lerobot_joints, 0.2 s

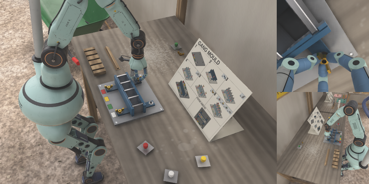R joints 17 17 124 6 31 -45, 353 -113 42, 0 1 -100, 92 39 0, 10, tips 0 -11 146, 13 8 146, -11 7 146. Torso joints 256. Base. Camera -88 -1179 1076, 27 66 -70, 92 -38 0
{"j1.pos": 17.2, "j2.pos": 16.6, "j3.pos": 124.4, "j4.pos": 6.0, "j5.pos": 31.1, "j6.pos": -45.0, "grip.pos": 7, "thumb_x.pos": 0.0, "thumb_y.pos": -11.3, "thumb_z.pos": 146.2, "index_x.pos": 13.2, "index_y.pos": 8.3, "index_z.pos": 146.3, "middle_x.pos": -10.9, "middle_y.pos": 6.8, "middle_z.pos": 146.4, "t1.pos": 255.6, "forward.pos": 0.0, "left.pos": 0.0, "turn_left.pos": 0.0}

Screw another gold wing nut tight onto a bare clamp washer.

{"j1.pos": 16.7, "j2.pos": 16.0, "j3.pos": 124.2, "j4.pos": 5.7, "j5.pos": 31.8, "j6.pos": -44.5, "grip.pos": 0, "thumb_x.pos": 0.0, "thumb_y.pos": -10.4, "thumb_z.pos": 145.8, "index_x.pos": 11.2, "index_y.pos": 7.3, "index_z.pos": 145.3, "middle_x.pos": -9.4, "middle_y.pos": 6.2, "middle_z.pos": 145.9, "t1.pos": 255.6, "forward.pos": 0.0, "left.pos": 0.0, "turn_left.pos": 0.0}
